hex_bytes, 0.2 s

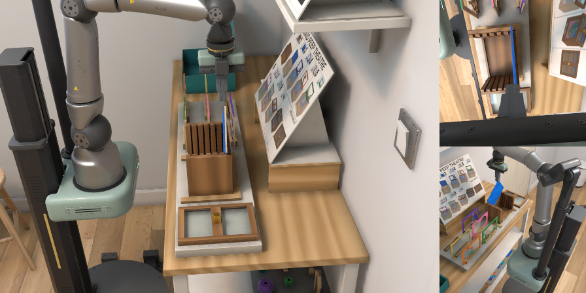R -12 578 1166, 0 100 0, 100 0 6, 0. Camera 871, -2 53 85, 100 3 0

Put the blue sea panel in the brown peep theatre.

800800800800800800FF0
